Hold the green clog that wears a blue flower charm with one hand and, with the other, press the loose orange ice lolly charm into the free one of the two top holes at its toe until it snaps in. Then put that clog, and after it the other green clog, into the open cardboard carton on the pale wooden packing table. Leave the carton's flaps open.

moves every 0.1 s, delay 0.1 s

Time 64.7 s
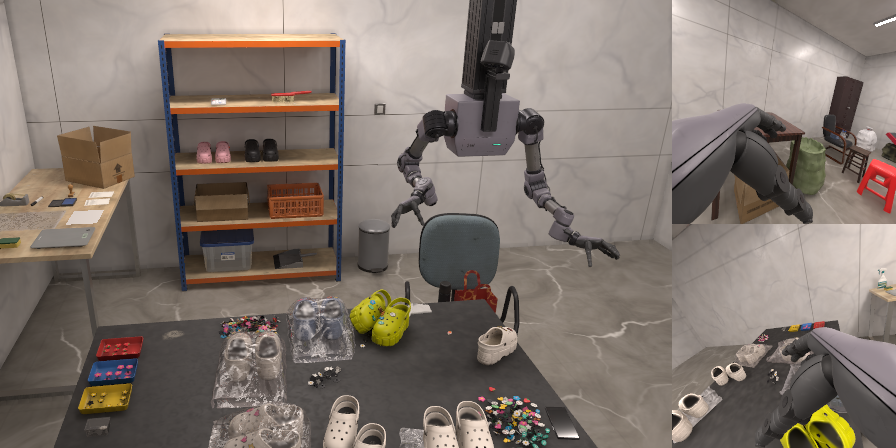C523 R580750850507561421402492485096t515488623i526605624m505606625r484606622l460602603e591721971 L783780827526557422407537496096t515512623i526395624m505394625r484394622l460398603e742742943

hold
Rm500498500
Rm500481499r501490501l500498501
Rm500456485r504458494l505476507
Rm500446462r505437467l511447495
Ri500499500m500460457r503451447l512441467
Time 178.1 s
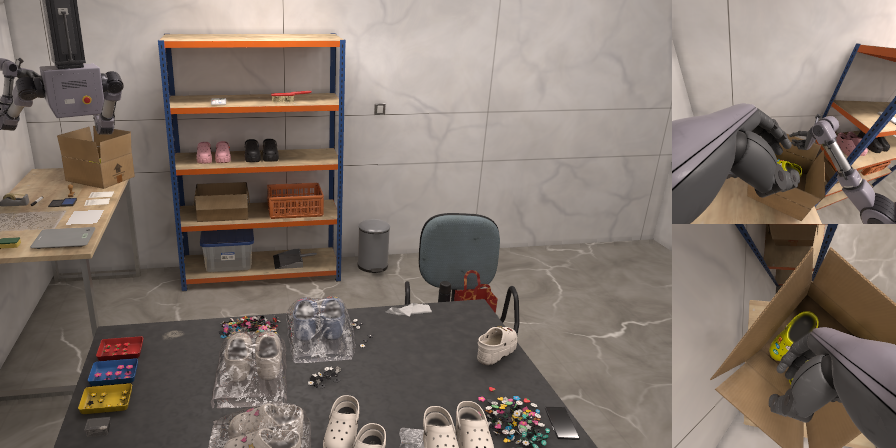C523 R105738999421544544547588495031t515523624i523570625m505570625r489540566l473538559e150729999 L063667999572569511513502401032t515476624i523430626m505430625r489460566l473462559e031712999

R505457489504491507500
R507470482504483509500
R507484474504476510500
R508494465504472509500
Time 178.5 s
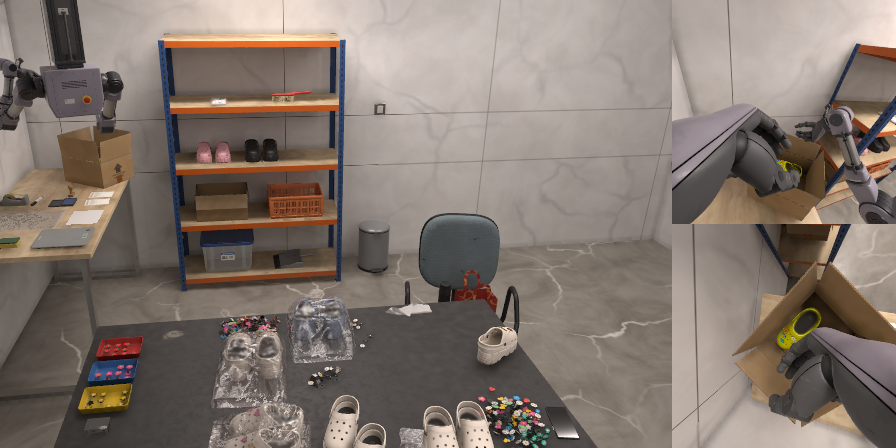C523 R107722999411533532537593507031t515523624i523570625m505570625r489540566l473538559e158731999 L063667999572569511513502401032t515476624i523430626m505430625r489460566l473462559e031712999

R506495460504471508500
R506495457504472507500
R506495455504472506500
R507495453504473505500
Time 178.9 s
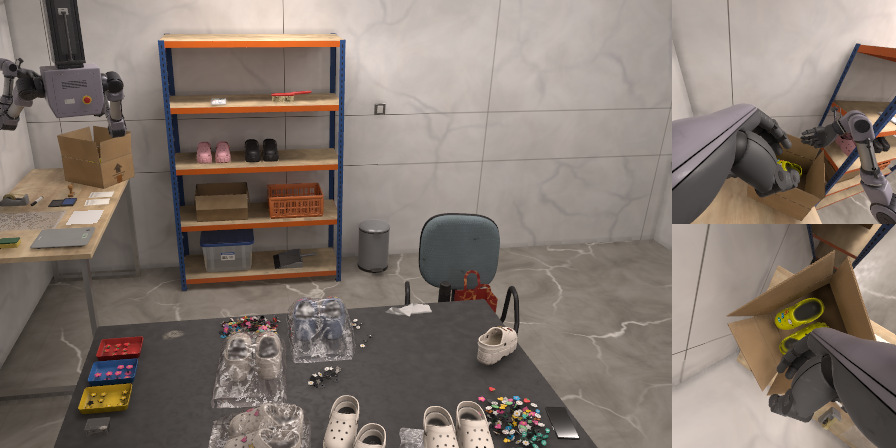C523 R109719999403522497521595525031t515523624i523570625m505570625r489540566l473538559e174736999 L063667999572569511513502401032t515476624i523430626m505430625r489460566l473462559e031712999

R508495453503474504500
R508495455502476503500
R508496460502479503500
R506498470501484503500
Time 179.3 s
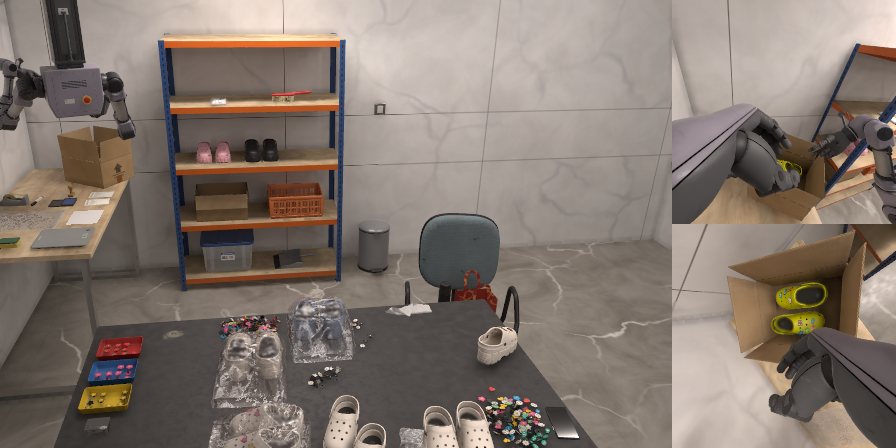C523 R112716999408519465506594534031t515523624i523570625m505570625r489540566l473538559e187737999 L063667999572569511513502401032t515476624i523430626m505430625r489460566l473462559e031712999

R504499481501490502500
R502500491500495501500
hold
hold
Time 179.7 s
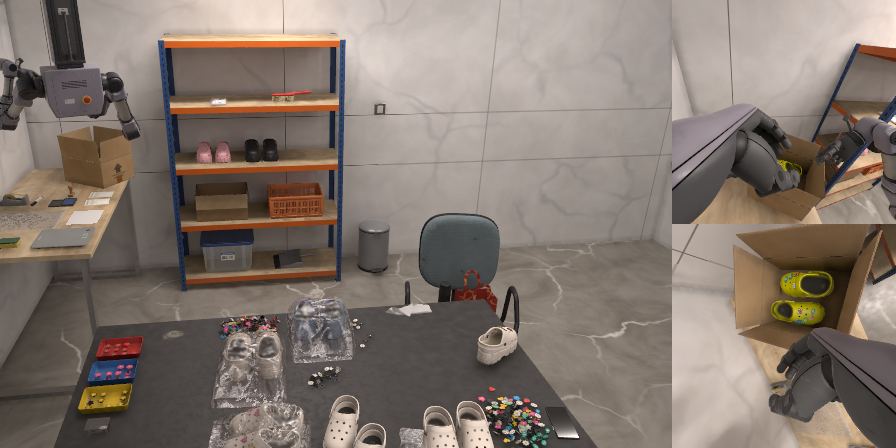C523 R114716999413517454500594535031t515523624i523570625m505570625r489540566l473538559e191737999 L063667999572569511513502401032t515476624i523430626m505430625r489460566l473462559e031712999

hold
hold
hold
hold
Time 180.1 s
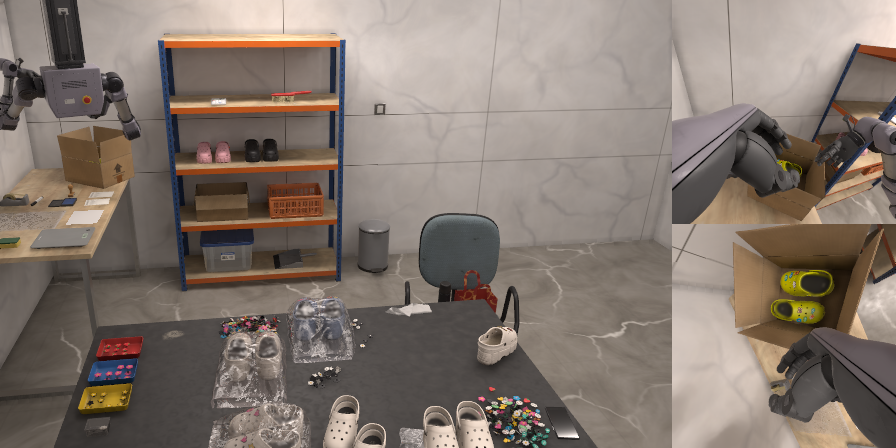C523 R114716999413517454500594535031t515523624i523570625m505570625r489540566l473538559e191737999 L063667999572569511513502401032t515476624i523430626m505430625r489460566l473462559e031712999

hold
hold
hold
hold
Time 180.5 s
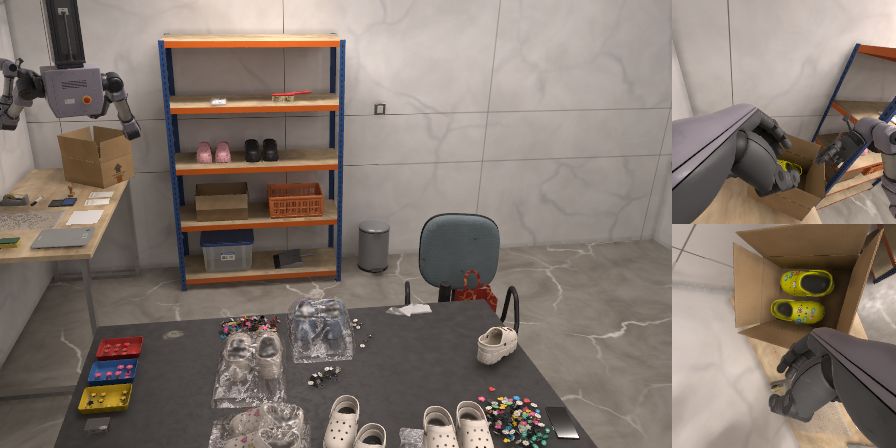C523 R114716999413517454500594535031t515523624i523570625m505570625r489540566l473538559e191737999 L063667999572569511513502401032t515476624i523430626m505430625r489460566l473462559e031712999

done
